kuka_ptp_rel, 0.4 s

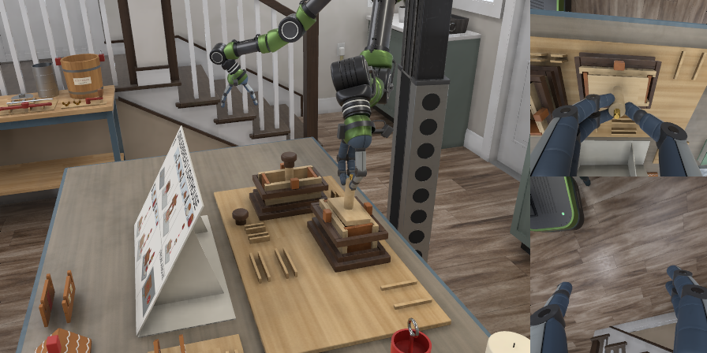R joints 18 38 40 -13 -115 -19, 569 -398 -15, 0 0 -100, 100 0 0, 126, tips 0 -75 146, 12 74 147, -12 74 147. L joints 69 28 88 -18 -77 -149, 282 803 178, 8 6 -99, -18 98 5, 11, tips 0 15 144, 12 -14 145, -12 -12 145. Torso joints 813. Base. Camera 480 1823 699, -1 -90 -44, -100 2 -4

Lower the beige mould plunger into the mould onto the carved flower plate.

R: PTP_REL {A1 0.01, A2 -0.04, A3 0.09, A4 -0.01, A5 -0.04, A6 -0.02}
L: PTP_REL {A1 -0.79, A2 1.98, A3 -4.33, A4 -1.76, A5 -0.38, A6 -0.07}
L: GRIP(0.0)
